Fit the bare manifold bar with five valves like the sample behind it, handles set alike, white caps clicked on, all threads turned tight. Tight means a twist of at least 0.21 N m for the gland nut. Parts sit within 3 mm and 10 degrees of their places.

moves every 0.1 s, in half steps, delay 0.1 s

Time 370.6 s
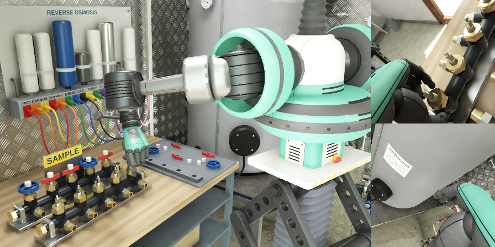C519 R612528568500600500486500599096t515488623i521606624m504606625r487607622l472604602e688515517 L458629507500600500462500593029t515484624i515423625m507457572r490459564l478461558e463551456

L500498500500494500500
L500496500500472500500m499500502r500501501
L503494500500446500500
L501496501500420500500m500501500
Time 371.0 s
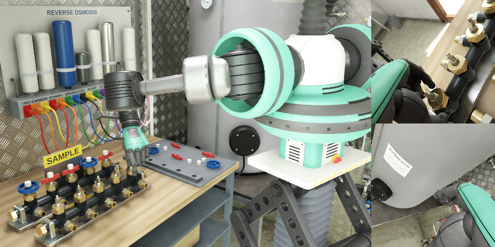C519 R612528568500600500486500599096t515488623i521606624m504606625r487607622l472604602e688515517 L458629507500600500455500589029t515484624i515423625m506456575r490459566l479461560e463552455

L501500501500406500500m500500499
L500500500500400500500e489502449
L501500499501398499500
L501498499501398499500
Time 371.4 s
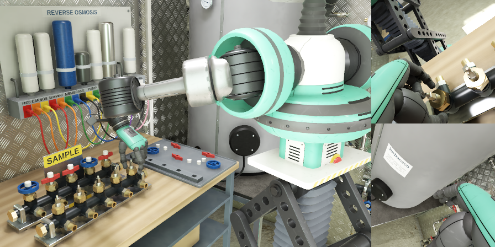C519 R612528568500600500486500599096t515488623i521606624m504606625r487607622l472604602e688515517 L458629507499600499412500547029t515484624i515423625m506456575r490460566l479461560e462553449

L501500499503398500500
L500500500501398501500e495486409
L500500500500400500500
L500498500501412499500
